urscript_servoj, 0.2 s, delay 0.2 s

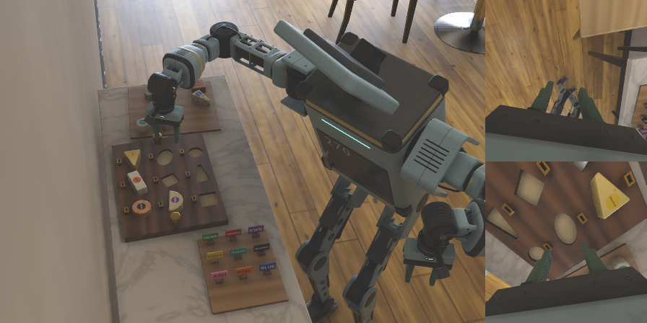R joints 111 93 -89 107 -91 87 -18, 378 -539 91, 1 0 -100, 53 -85 0, 57. L joints -27 92 67 132 102 -101 -98, 328 392 182, 0 0 -100, 59 -80 0, 48. Torso joints 428. Base. Camera 1306 750 1441, -52 -52 -68, -72 70 1
servoj([1.9440, 1.6162, -1.5581, 1.8654, -1.5817, 1.5271, -0.3099]) # right
rq_move(122) # right
servoj([-0.4669, 1.6052, 1.1669, 2.3094, 1.7734, -1.7592, -1.7190]) # left
rq_move(144) # left
set_torso([0.428])
set_base([0.000, 0.000, 0.0000])

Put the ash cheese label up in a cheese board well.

servoj([2.0047, 1.7929, -1.6168, 1.7189, -1.5809, 1.5379, -0.4872]) # right
servoj([-0.4674, 1.6063, 1.1664, 2.3093, 1.7728, -1.7590, -1.7184]) # left
set_base([0.000, 0.000, 0.0001])
